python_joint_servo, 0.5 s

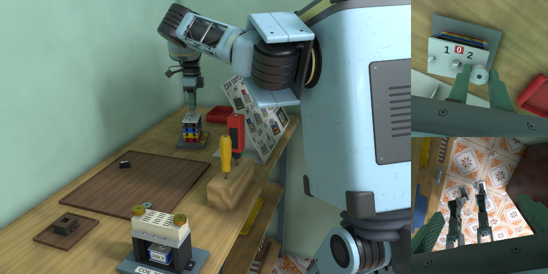R joints 101 37 -57 131 -77 116 -85, 330 -157 301, 0 0 -100, 0 -100 0, 110. L joints -52 144 43 68 119 -64 91, 596 368 132, 0 2 -100, 95 -31 -1, 26. Torso joints 459. Base. Camera -723 545 572, 91 -15 -39, -18 -98 -4
right.servo_j([1.763, 0.646, -0.988, 2.291, -1.336, 2.017, -1.482])
right.gripper.move(0.110)
left.servo_j([-0.916, 2.516, 0.751, 1.179, 2.072, -1.125, 1.584])
left.gripper.move(0.026)
torso.move(0.459)
base.move(0.000, 0.000, 0.000)

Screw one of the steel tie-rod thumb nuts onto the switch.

left.servo_j([-0.935, 2.520, 0.750, 1.171, 2.070, -1.109, 1.583])
left.gripper.move(0.023)
